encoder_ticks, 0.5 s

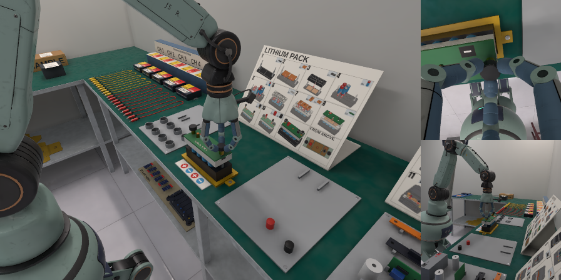R joints 12 9 111 3 50 117, 401 -88 113, 0 0 -100, -65 -76 0, 19, tips 0 -18 145, 14 8 146, -15 8 146. Torso joints 178. Base. Camera 73 -491 490, 48 67 -57, 79 -62 -5
2185,2148,3310,2077,2614,3383,19,0,-18,145,14,8,146,-15,8,146,178,0,0,2048

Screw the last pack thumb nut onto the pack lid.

2185,2150,3311,2078,2612,3977,4,0,-8,142,2,1,140,-4,-1,140,178,0,0,2048
